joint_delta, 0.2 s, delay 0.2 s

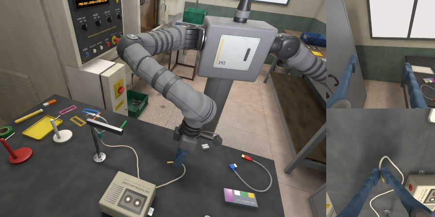R joints 95 41 -106 95 -123 98 -63, 564 -243 66, 4 -11 -99, 100 -3 5, 3. L joints 6 63 66 125 -128 105 -35, 394 526 502, 98 -11 -19, -15 -97 -18, 124. Camera 954 -309 612, -79 -1 -62, -8 99 7

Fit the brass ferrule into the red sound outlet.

R553528414515523452043502
